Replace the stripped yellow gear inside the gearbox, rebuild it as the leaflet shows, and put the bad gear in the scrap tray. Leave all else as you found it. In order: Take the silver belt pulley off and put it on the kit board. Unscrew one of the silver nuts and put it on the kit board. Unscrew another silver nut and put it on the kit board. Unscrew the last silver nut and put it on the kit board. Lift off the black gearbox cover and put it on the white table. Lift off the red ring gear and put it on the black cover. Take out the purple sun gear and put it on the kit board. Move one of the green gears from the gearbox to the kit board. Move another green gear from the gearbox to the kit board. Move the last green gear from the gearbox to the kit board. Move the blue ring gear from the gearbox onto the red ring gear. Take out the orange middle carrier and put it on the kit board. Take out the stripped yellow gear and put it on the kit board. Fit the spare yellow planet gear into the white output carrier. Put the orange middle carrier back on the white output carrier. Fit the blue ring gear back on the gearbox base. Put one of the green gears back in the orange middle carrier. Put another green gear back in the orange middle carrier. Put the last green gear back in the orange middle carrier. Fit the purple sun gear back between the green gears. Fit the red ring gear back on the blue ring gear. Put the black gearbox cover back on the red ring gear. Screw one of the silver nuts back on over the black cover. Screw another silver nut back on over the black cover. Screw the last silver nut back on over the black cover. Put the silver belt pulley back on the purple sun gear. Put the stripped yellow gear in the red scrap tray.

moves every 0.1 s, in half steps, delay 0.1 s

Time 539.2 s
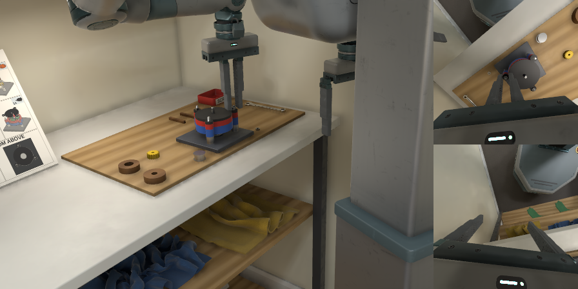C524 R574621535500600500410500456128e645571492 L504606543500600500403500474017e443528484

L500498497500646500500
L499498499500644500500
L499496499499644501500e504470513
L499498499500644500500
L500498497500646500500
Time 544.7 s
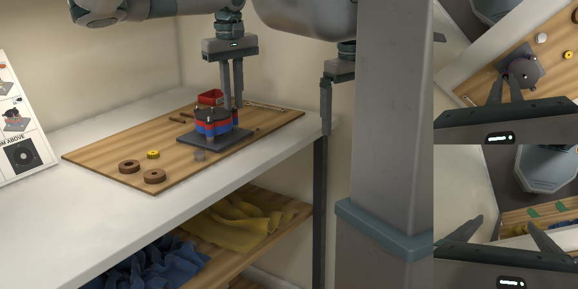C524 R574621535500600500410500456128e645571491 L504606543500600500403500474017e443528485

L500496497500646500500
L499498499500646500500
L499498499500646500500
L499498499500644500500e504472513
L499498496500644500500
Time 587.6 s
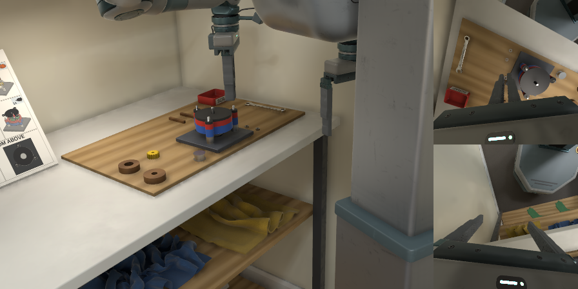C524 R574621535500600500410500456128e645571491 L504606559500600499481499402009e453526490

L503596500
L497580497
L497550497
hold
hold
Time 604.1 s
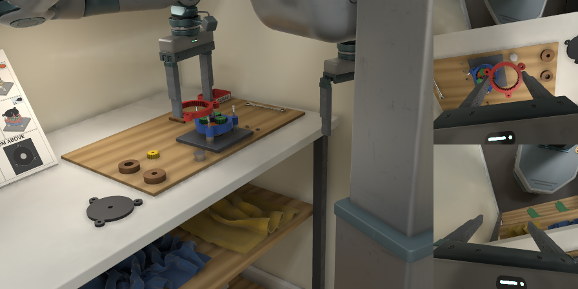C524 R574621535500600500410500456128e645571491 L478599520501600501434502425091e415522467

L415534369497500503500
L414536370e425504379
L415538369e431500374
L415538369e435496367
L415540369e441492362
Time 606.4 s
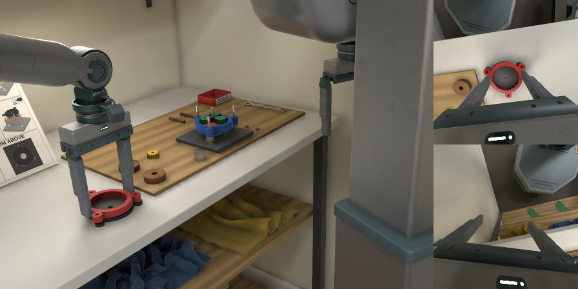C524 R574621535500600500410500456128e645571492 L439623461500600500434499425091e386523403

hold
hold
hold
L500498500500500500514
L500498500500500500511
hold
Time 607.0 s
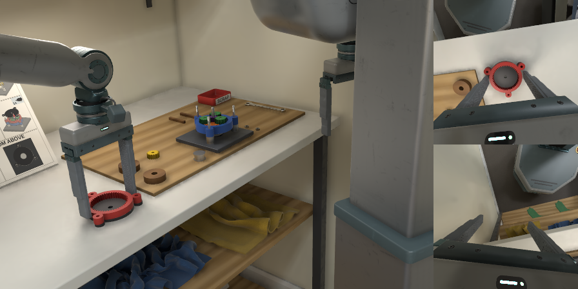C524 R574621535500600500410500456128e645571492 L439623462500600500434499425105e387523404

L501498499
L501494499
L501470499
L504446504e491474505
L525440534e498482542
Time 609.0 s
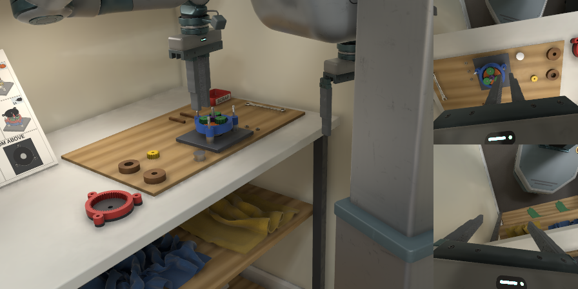C524 R574621535500600500410500456128e645571491 L486599531499600499433499425019e422523473

L529502544
L512500519
hold
hold
hold
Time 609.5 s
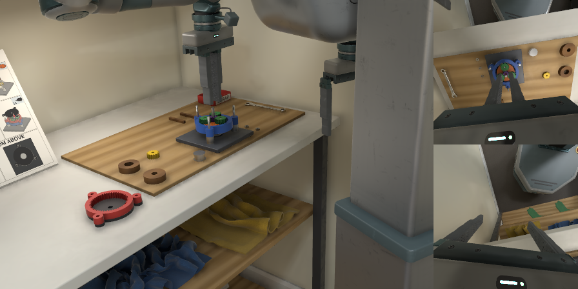C524 R574621535500600500410500456128e645571491 L491600539499600500433499426019e431523480

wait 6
L497498497
hold
hold
L497516497
L496532498500498500500
L497542497
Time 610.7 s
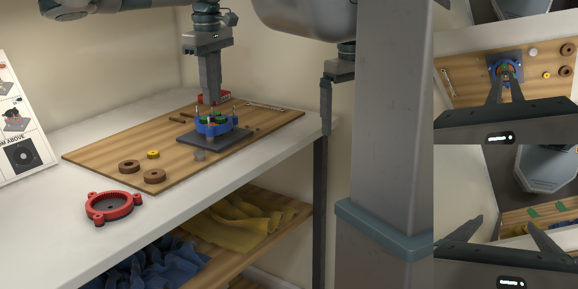C524 R574621535500600500410500456128e645571491 L491600539500600500433500426019e431523480

L499538499
L500524497
hold
hold
hold
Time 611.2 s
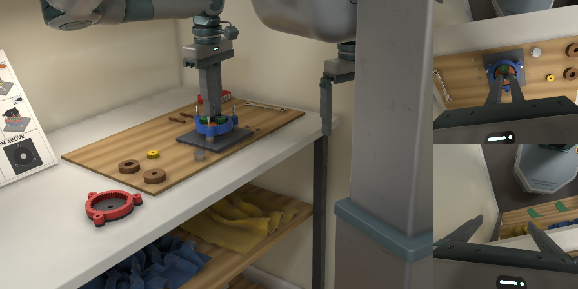C524 R574621535500600500410500456128e645571491 L491607539499600500434499425019e432527479

L499498499500500500480
hold
hold
hold
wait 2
L500470497
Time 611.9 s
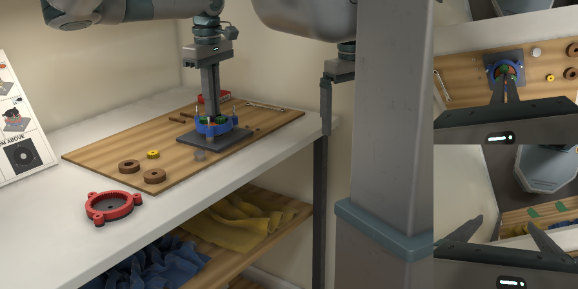C524 R574621535500600500410500456128e645571491 L491607539499600500434499425006e432527479

L497446497
L486446491e479468500
L468470480
L435494462
L403506448
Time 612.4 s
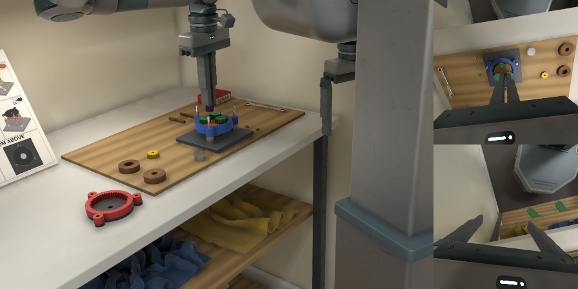C524 R574621535500600500410500456128e645571491 L488600537499600500434499425006e429523479

L381514435
L380526434500502500500e415502416
L416556452e449516438
L456582473e487536465
L488592490e513544488
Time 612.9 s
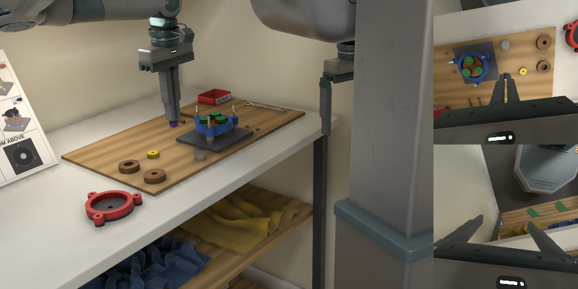C524 R574621535500600500410500456128e645571491 L467606526500600500433500426006e412523464

L500578497
L501550499
hold
hold
hold
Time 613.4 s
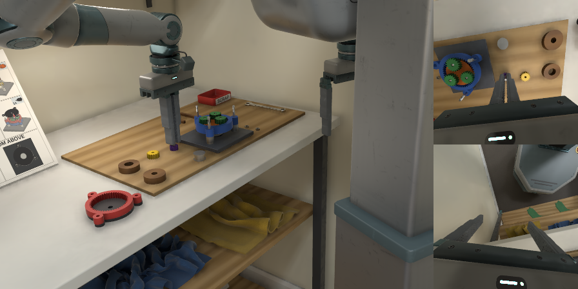C524 R574621535500600500410500456128e645571491 L466619526499600500433499426006e415530462

hold
L499500499500500500515
L499500499500500500513
hold
hold
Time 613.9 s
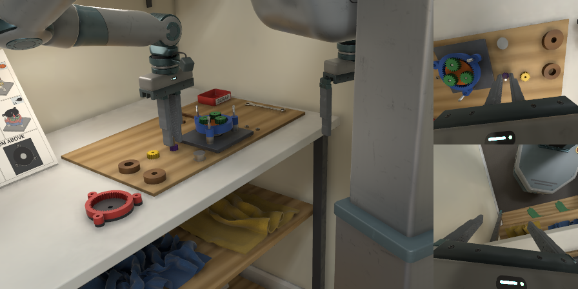C524 R574621535500600500410500456128e645571491 L466619526499600500433500426019e415531462

L500490497
L501462499
L500434497
L499436499
L504458502500506500517
L536464524500540500500
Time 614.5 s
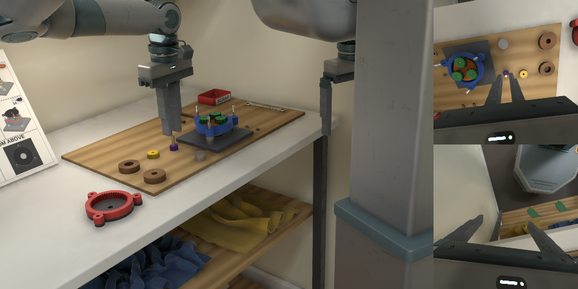C524 R574621535500600500410500456128e645571491 L466612526499600500433500426019e413527462

L573450550500580500500e551462573
L603442574500614500500e576450598
L614448580500626500500e592450603
L606466574500618500500
L587482559500598500500
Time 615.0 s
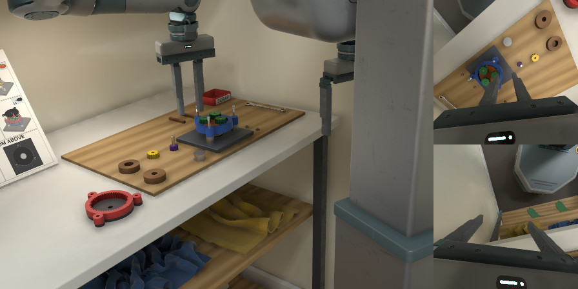C524 R574621535500600500410500456128e645571491 L480602536500600500404500472036e423520475

L555494536500564500500
L526500517
L506518503
L500536497
L499534496
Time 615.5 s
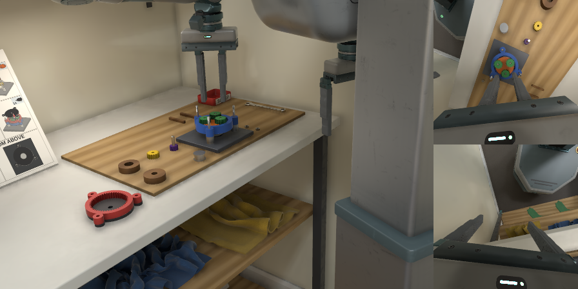C524 R574621535500600500410500456128e645571491 L492601545500600500401500517036e434517484

L500520497
hold
hold
hold
hold
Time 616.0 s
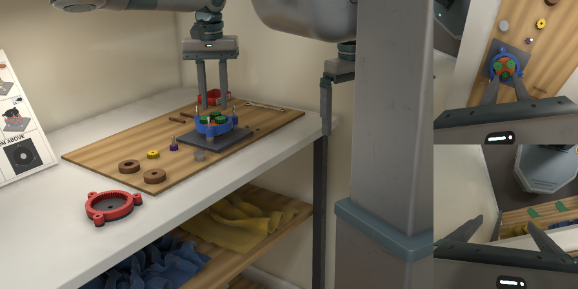C524 R574621535500600500410500456128e645571491 L492606544500600500401500517036e435520484

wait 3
L499510499500498500500
L497522497500496500500
L497528497
L499524499
L499514499
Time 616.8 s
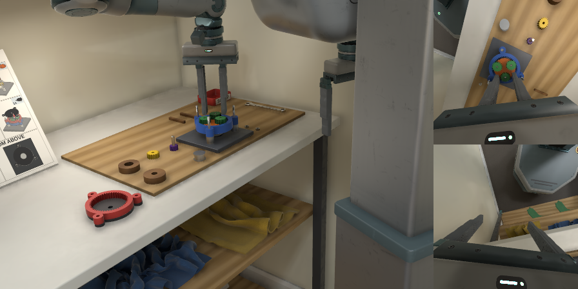C524 R574621535500600500410500456128e645571491 L492609544500600500401500515036e436522483

hold
hold
L500498497501500499482
hold
hold
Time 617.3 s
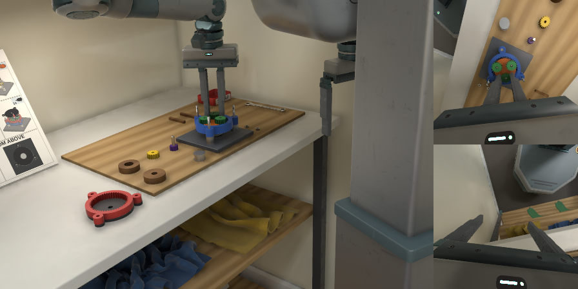C524 R574621535500600500410500456128e645571491 L492611545500600500401500515025e436523483

hold
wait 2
L499468496
L499444496e488464508
L495440491501496501500e483462505
L490460477499488501500
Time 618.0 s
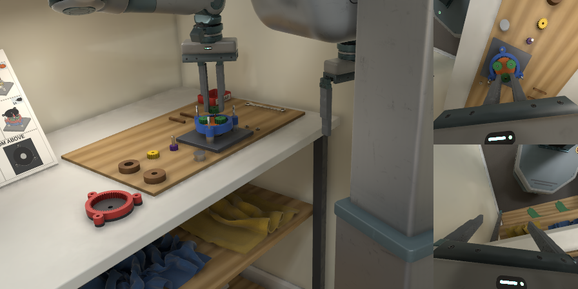C524 R574621535500600500410500456128e645571491 L492606544500600501401500515024e435521483

L474472439499464501500
L458472403500442500500
L443476373500424500500
L440490360499418499500
L441516364499420499500
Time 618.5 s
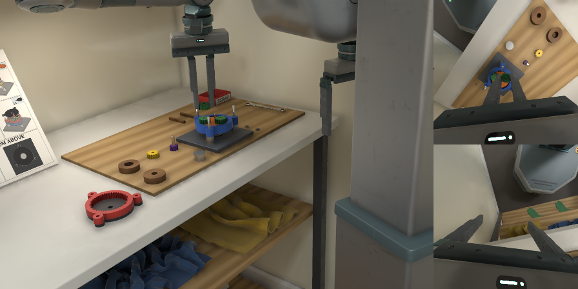C524 R574621535500600500410500456128e645571491 L485599529499600501402499481024e423518476

L445544372499424499500e429544402
L450572380497428500500e443554403
L454584390497434500500e456558405
L463574412499448499500e468548421
L473554438500464500500e479536441
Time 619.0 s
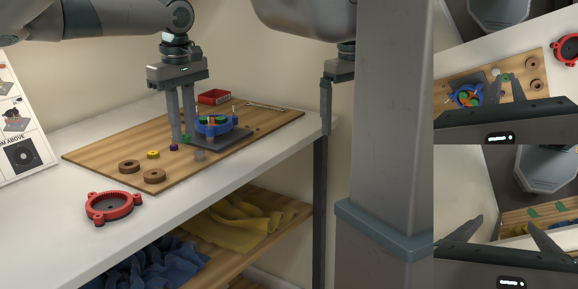C524 R574621535500600500410500456128e645571491 L474611503499600500425499434024e408528455

L486530467
L494518484
L500528494500498500500
L501542499
L501540499
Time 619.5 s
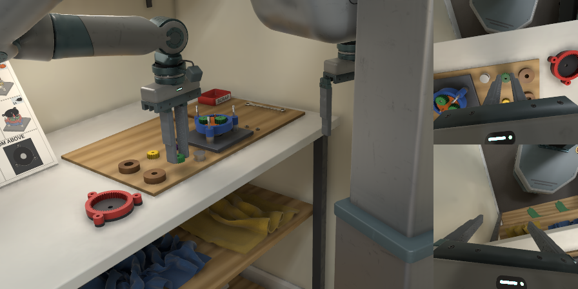C524 R574621535500600500410500456128e645571492 L471619498499600500434499425024e405533447

hold
hold
hold
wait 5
L501498499500500500515
L501498499500500500512
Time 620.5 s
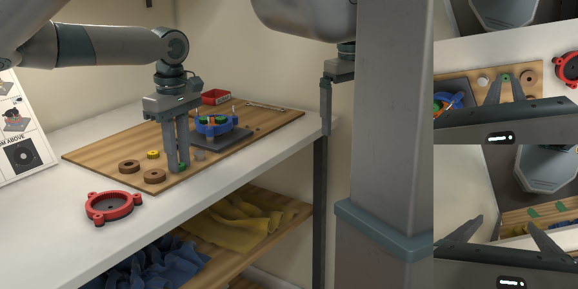C524 R574621535500600500410500456128e645571492 L471623498500600500434500425024e406536447

hold
hold
L499484499
L499458499
L506434516500488500500
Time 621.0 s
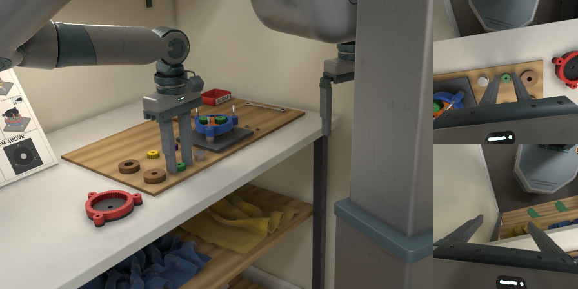C524 R574621535500600500410500456128e645571492 L471622498500600500434500425036e406536447

L519422548500464500500e514474544
L532420579500440500500e534480567
L538418601500424500500e549480580
L545428614500416500500
L546444624500410500500
